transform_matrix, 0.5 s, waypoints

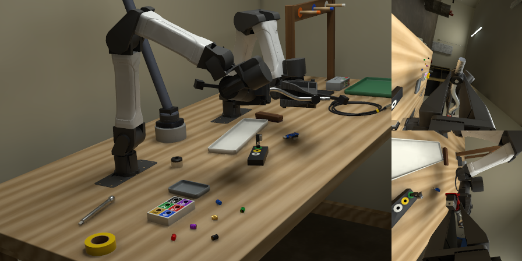R 326 -81 190, -2 95 -30, -9 30 95, 13. L 478 22 162, 37 -92 9, 3 11 99, 23. Camera 1006 -1376 544, -53 80 -29, 84 53 -7
right matrix: -0.996 -0.090 -0.020 0.326 -0.046 0.299 0.953 -0.081 -0.080 0.950 -0.302 0.190; gripper: 0.013
left matrix: 0.929 0.029 0.370 0.478 0.365 0.110 -0.925 0.022 -0.067 0.994 0.091 0.162; gripper: 0.023

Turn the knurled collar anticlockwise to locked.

right matrix: -0.896 -0.421 0.137 0.326 -0.242 0.724 0.646 -0.081 -0.371 0.546 -0.751 0.190
left matrix: 0.925 0.033 0.378 0.479 0.372 0.113 -0.921 0.022 -0.073 0.993 0.092 0.162; gripper: 0.013
